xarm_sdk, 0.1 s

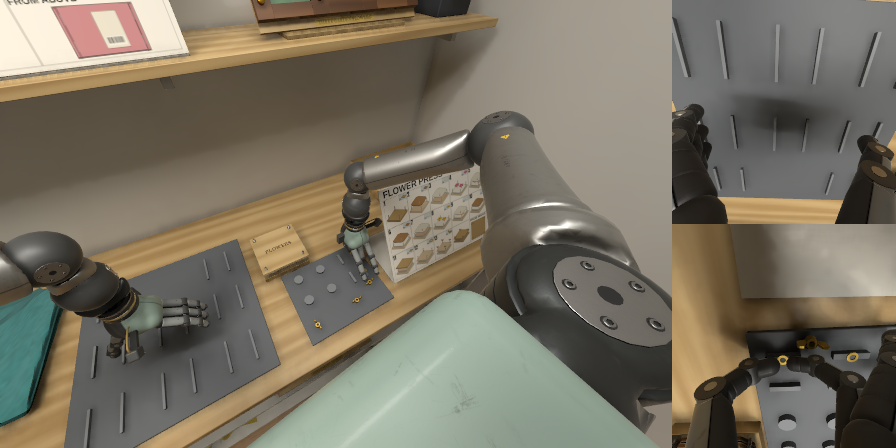R 473 -348 17, 0 0 -100, -100 4 0, 6, tips 0 -13 129, 23 102 129, 0 10 131, -23 102 129. L 490 184 106, 0 1 -100, 12 99 1, 126, tips 0 92 134, 23 -90 136, 0 -90 136, -23 -90 137. Base. Head -34 49. Camera 120 -44 696, 55 -37 -75, -56 -83 0
right.set_servo_cartesian([473.0, -348.4, 16.5, -179.9, -0.1, -92.6])
right.set_gripper_position(40)
right.move_thumb(0.0, -13.5, 129.3)
right.move_index(23.0, 102.2, 129.3)
right.move_middle(0.0, 10.2, 130.9)
right.move_ring(-23.0, 102.4, 129.0)
left.set_servo_cartesian([490.5, 184.0, 106.2, 179.5, -0.1, 173.4])
left.set_gripper_position(850)
left.move_thumb(0.0, 91.6, 134.1)
left.move_index(23.0, -89.9, 136.5)
left.move_middle(0.0, -89.7, 136.4)
left.move_ring(-23.0, -90.3, 136.5)
base.move(0.0, 0.0, 0.0)
head.move(-34.0, 48.7)

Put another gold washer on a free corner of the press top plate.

right.set_servo_cartesian([472.5, -348.8, 14.8, -180.0, -0.1, -92.6])
right.set_gripper_position(0)
right.move_thumb(0.0, -11.5, 127.3)
right.move_index(23.0, 98.2, 132.3)
right.move_middle(0.0, 5.2, 127.9)
right.move_ring(-23.0, 98.4, 132.0)
left.set_servo_cartesian([490.6, 183.9, 106.1, 179.6, -0.1, 173.4])
left.move_thumb(0.0, 91.7, 134.0)
left.move_index(23.0, -89.4, 136.9)
left.move_middle(0.0, -90.1, 136.6)
left.move_ring(-23.0, -89.8, 136.1)
base.move(0.0, 0.1, 0.0)
head.move(-33.9, 48.7)
